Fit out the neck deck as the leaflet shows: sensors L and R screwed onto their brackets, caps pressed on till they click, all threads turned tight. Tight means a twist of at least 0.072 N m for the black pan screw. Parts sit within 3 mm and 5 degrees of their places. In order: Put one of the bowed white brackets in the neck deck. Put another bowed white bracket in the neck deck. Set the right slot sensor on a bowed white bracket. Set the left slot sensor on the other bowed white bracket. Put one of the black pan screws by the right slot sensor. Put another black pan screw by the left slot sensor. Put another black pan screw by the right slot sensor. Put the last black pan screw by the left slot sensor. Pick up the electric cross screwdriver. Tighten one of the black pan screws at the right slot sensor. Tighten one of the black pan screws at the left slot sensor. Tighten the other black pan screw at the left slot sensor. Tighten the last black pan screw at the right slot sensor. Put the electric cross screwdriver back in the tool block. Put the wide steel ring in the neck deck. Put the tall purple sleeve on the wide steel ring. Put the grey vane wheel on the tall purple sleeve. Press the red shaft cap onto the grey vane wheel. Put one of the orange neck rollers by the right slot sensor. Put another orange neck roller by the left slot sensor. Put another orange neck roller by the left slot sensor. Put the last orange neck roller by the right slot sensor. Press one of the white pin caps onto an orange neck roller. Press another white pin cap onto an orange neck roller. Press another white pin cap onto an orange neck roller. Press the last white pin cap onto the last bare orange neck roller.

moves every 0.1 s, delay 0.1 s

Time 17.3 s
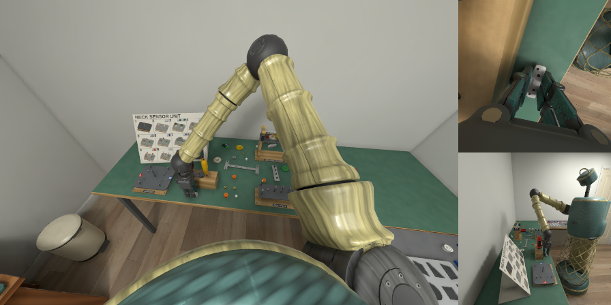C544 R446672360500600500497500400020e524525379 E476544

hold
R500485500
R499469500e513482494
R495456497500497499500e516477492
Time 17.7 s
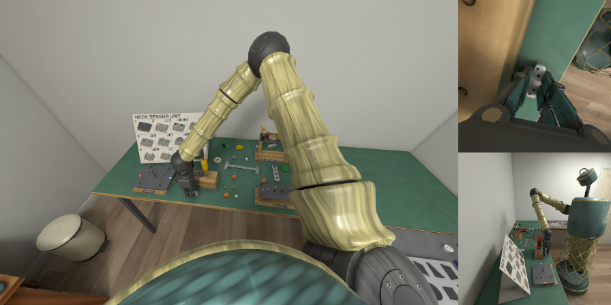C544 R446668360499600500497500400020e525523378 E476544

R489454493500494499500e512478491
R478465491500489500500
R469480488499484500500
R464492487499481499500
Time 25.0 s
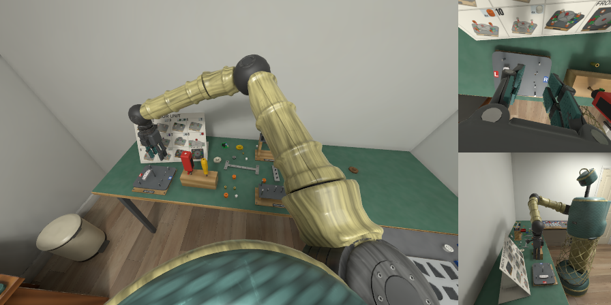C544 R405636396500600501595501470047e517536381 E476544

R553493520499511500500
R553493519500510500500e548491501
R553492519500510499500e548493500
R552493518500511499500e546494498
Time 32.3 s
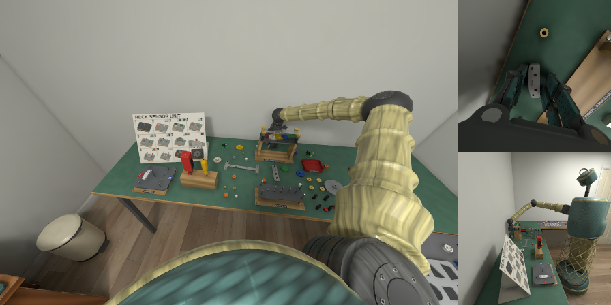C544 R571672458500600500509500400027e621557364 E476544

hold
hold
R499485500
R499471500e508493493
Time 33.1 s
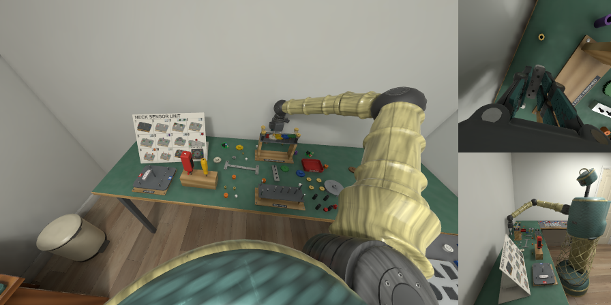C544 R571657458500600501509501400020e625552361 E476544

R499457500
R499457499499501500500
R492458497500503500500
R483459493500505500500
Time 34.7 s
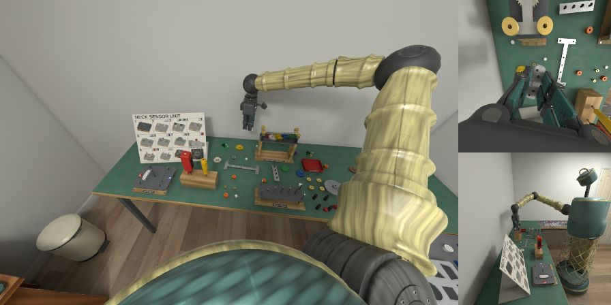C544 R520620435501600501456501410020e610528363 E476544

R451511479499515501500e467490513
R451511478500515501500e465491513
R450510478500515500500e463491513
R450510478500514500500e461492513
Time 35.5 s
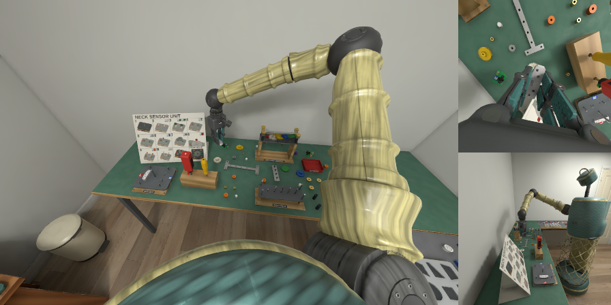C544 R478630416501600500422500438020e578520374 E476544

R451510478501515500500e454495506
R451510478501514501500e453497505
R451511478500514501500e452498504
R451511479500515500500e451499502
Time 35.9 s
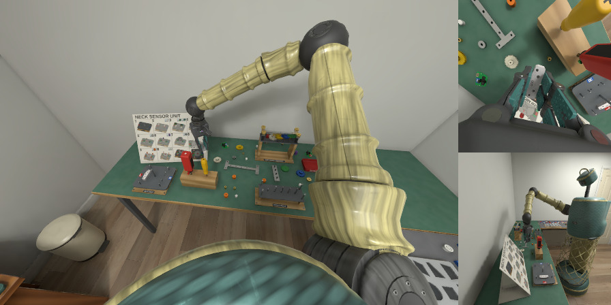C544 R457634407501600501410501456020e557518377 E476544

R451511479500515500500e450500500
R451511478500515501500e450501498
R451510478500515501500e450501496
R451510478501514501500e450503495
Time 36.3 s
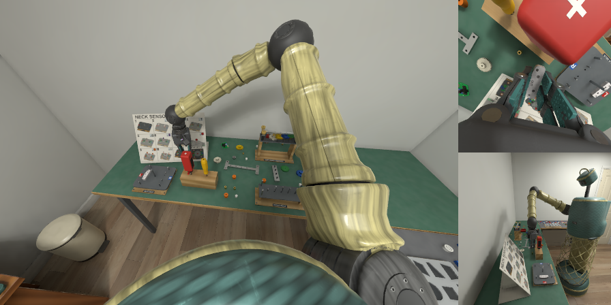C544 R436639397501600500403501477020e535518377 E476544

R452511479501514500500e452505494
R455511480500513500500
R460511483500512501500
R467513485500510501500e466508493
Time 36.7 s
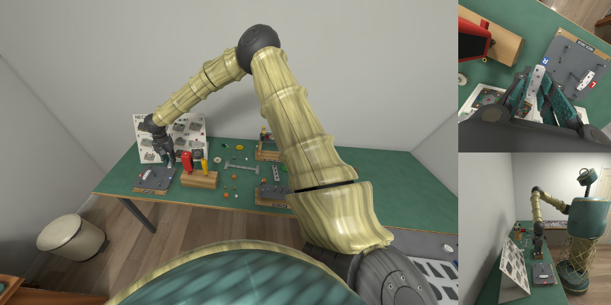C544 R416644388501600500400501498020e514520374 E476544

R476519489500508500500e473513496
R483524492500505500500e478515498
R489524496500503501500e484514500
R495522497e490512501
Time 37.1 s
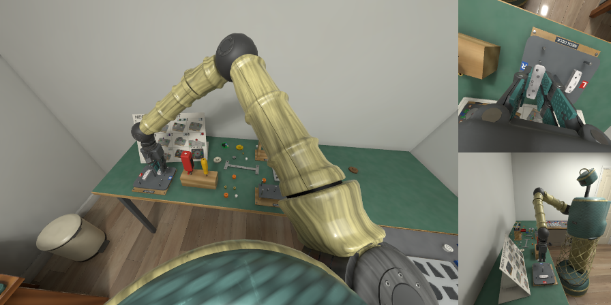C544 R405652383501600500401501510020e501524372 E476544

R499515499e496509502
R500509500e498505501
R500504500e499501500
R500503500e499502500
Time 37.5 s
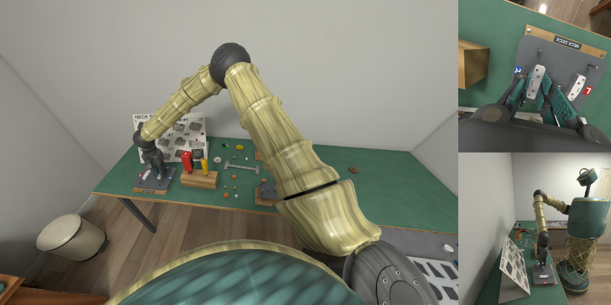C544 R403659383500600500401500512020e498529372 E476544

Re500501500
hold
hold
hold
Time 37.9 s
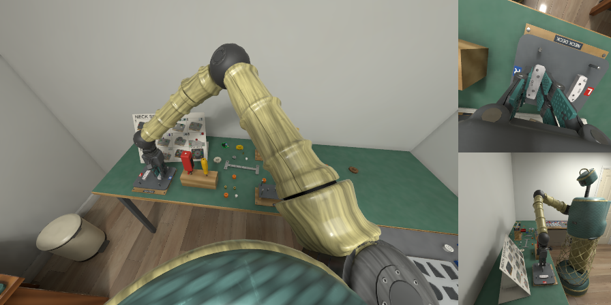C544 R403660383500600500401500511020e498529372 E476544

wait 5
R500500500
hold
hold
R500500500
hold
hold
R501501500
R501503499
R500504499
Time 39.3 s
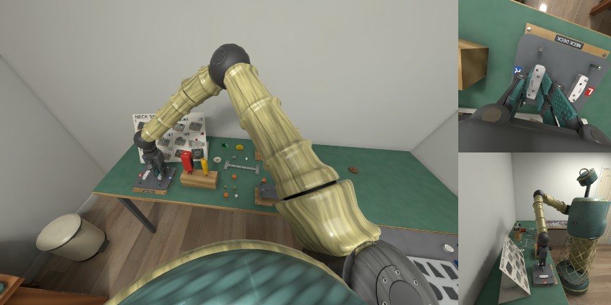C544 R403660383500600500401500511020e498529372 E476544

R500504500501500500500
R500504500
R500503499
R500504500
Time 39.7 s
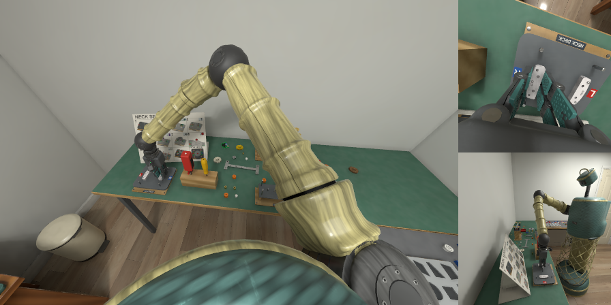C544 R403662383500600500401500511020e497530372 E476544

R500505500
R500505500e500506503
R500505500
R500506500
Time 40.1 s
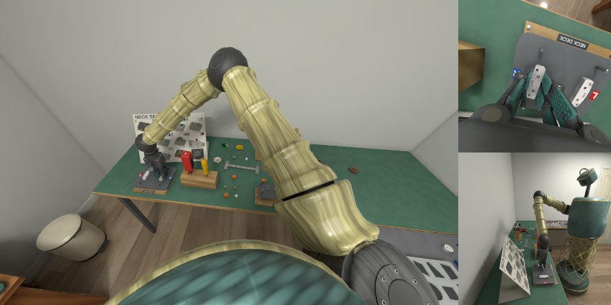C544 R403664383500600501401500511020e496531373 E476544

R500506500
R500504500
hold
hold
R500501500500500499510
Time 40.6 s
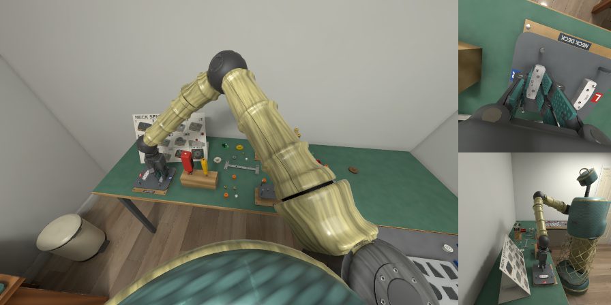C544 R403666383500600500401500511020e496533373 E476544

hold
hold
R500500499
R500495499
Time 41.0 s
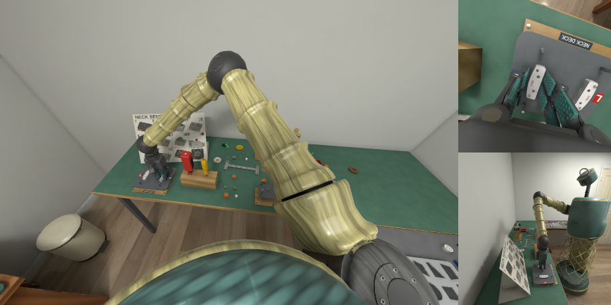C544 R403667383501600500401501511031e496533373 E476544

R500488499
R501477501500499501500
R505465502500497500500e518480499
R514461506500492500500e527480502
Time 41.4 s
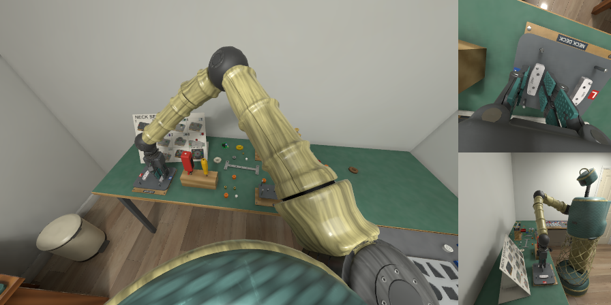C544 R404662383500600500401500511030e497529372 E476544

R524468511500487500500e534483505
R530477514499483500500e537490508
R532485515499482499500e537496509
R531489516500482500500e536499509
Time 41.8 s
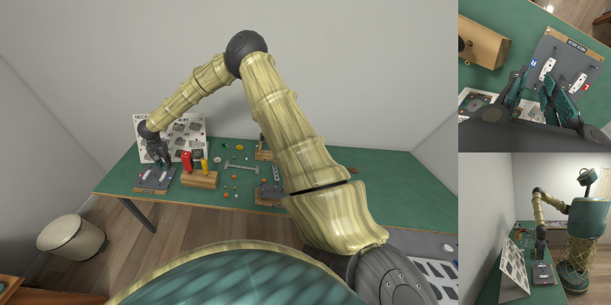C544 R412648387500600500400500493030e511522374 E476544

R530491516500482500500e535500508
R530491517500482500500e534501507
R530493518500482499500e533502506
R529493519500482499500e532503505
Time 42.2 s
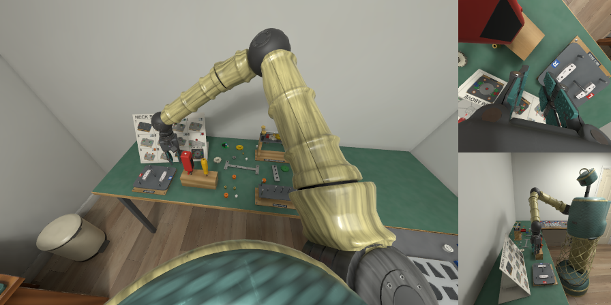C544 R426643394499600501406500467030e526522378 E476544

R528493519500482500500e532504505
R528493519499482500500e532505504
R529493520499482500500e530505503
R528494521500482500500e529506503
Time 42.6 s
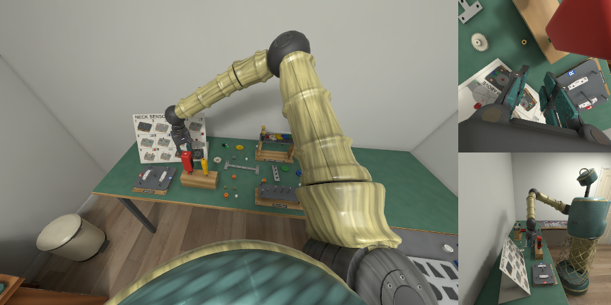C544 R438640403500600500418500443030e540523380 E476544

R527493522500482500500e528506502
R526494522500482499500e526508502
R525494523500482499500
R524493524500482500500
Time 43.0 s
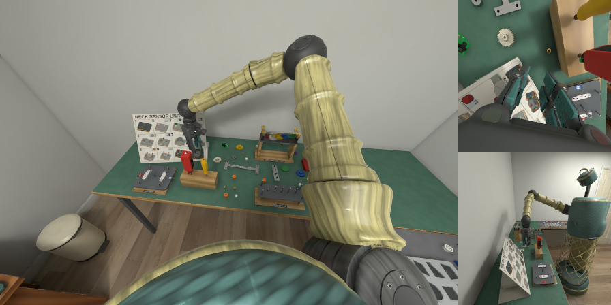C544 R450637412500600500436500423030e553526381 E476544

R525493524500482500500
R524494524501482500500e522508500
R523495525501482500500e520510501
R523500526500482500500e517513502
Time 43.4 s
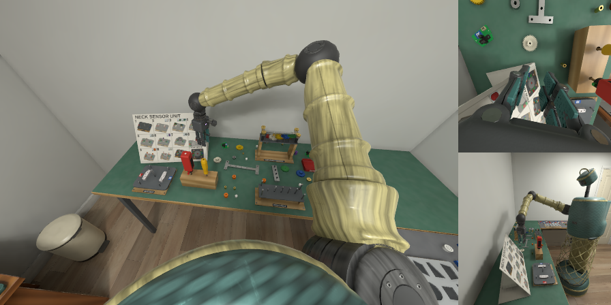C544 R460634423500600500460500409030e563529381 E476544

R522505527500482500500
R522512526500482500500
R521515527500481500500
R520517528500481500500
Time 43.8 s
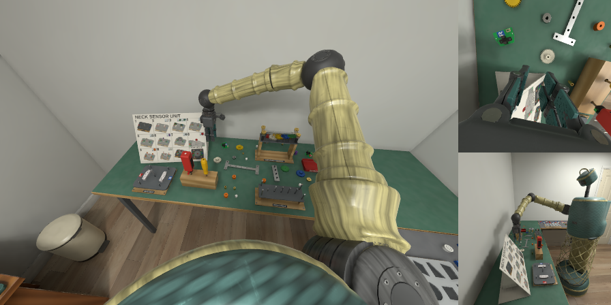C544 R470636434499600500485500401030e569535382 E476544

R519518528501482500500e506522505
R518519528501482500500
R518519528500483500500
R516519526500484500500
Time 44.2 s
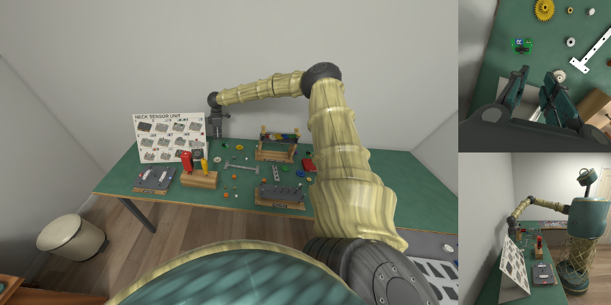C544 R478644447500600500513500401030e571543384 E476544

R513522522501486500500
R510527517501489500500
R507531512501492500500e497521504
R504528507501496500500e497520504
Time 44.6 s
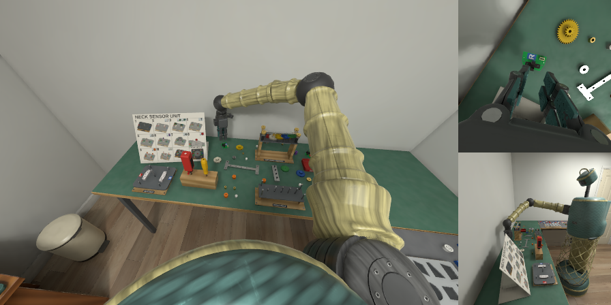C544 R484654457499600499533500406030e570551386 E476544

R502521502
R500512500
R499505499
hold
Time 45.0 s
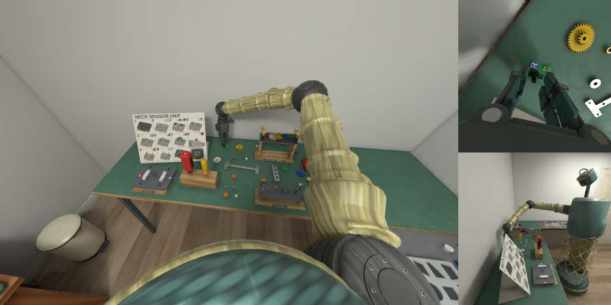C544 R485664459499600500537500407030e569557387 E476544

R499500499
R499500499500499500500
hold
hold
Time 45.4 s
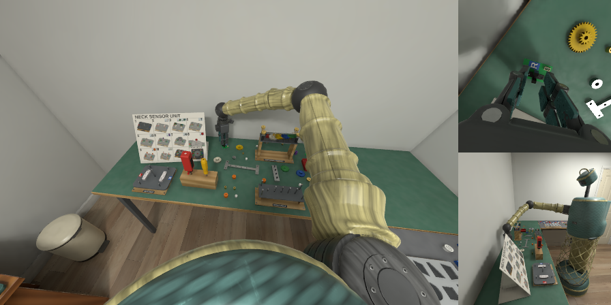C544 R485664458499600500537500407030e569557387 E476544

R500499500
hold
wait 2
R500507499
R500513499
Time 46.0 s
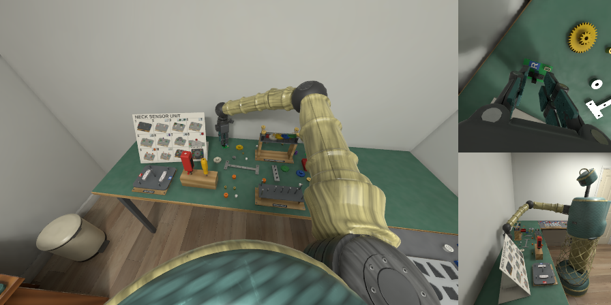C544 R485664459499600500537500407030e569557387 E476544

R500515499
R500511500
hold
hold
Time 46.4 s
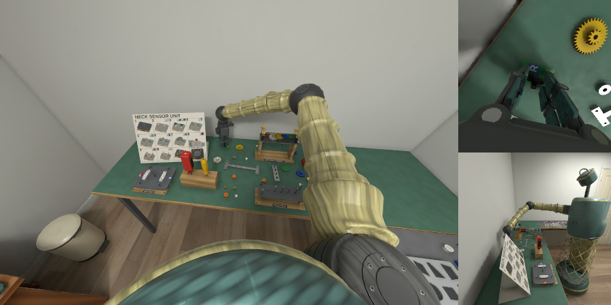C544 R485670458499600500537500407031e567560387 E476544

hold
R499500500
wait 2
R500500499500500499470
hold
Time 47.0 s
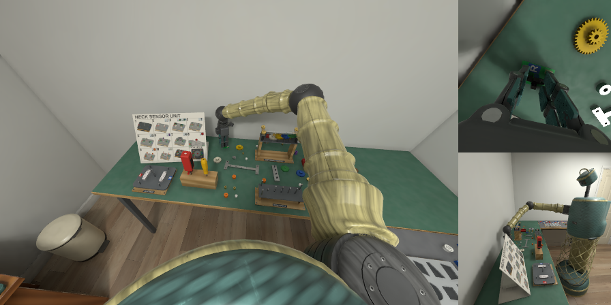C544 R485670459500600500537500407030e567560387 E476544

hold
hold
R500499500
hold
hold
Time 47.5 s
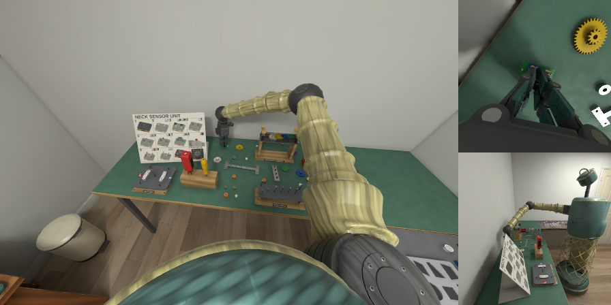C544 R485670458500600500537500407009e567560387 E476544

hold
R499485500
R499468499e508486497
R498454497500501500500e511479495
R496449491500502500500e510473494
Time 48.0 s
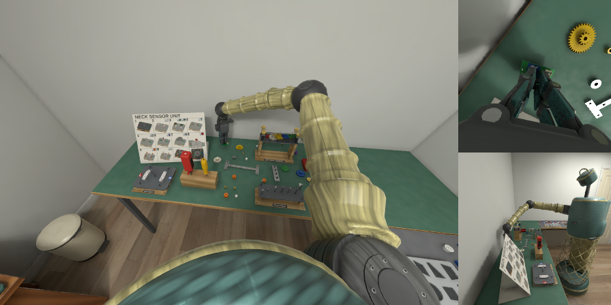C544 R485661458500600500537500407009e568557387 E476544

R489451483500503500500e508471493
R482457472500504500500e506472493
R477466464499505500500e502475494
R473472459499506500500e498478495
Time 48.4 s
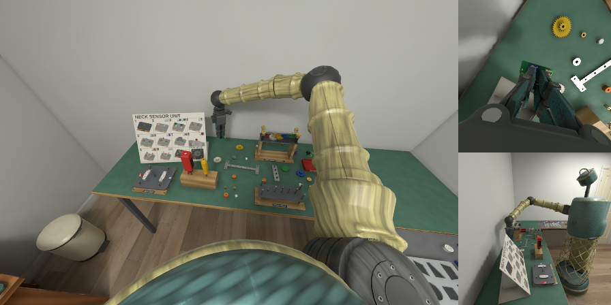C544 R480642450500600501533501405009e573545384 E476544

R469481457499506500500e493481496
R467486456499506500500e488484498
R465492457499507500500e483486499
R463496457500507500500e478487500
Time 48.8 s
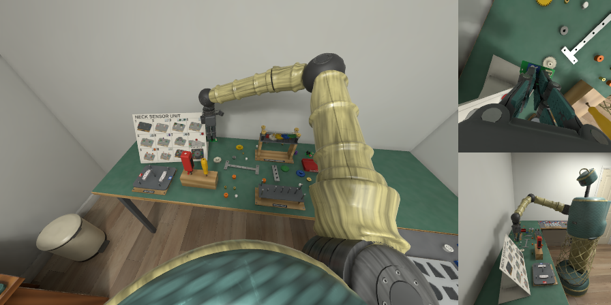C544 R467634431500600501524501403009e570536382 E476544

R461502459500507500500e473492502
R460505461499507500500e470493502
R459507462499507500500e466495502
R458507464500507500500e464495501
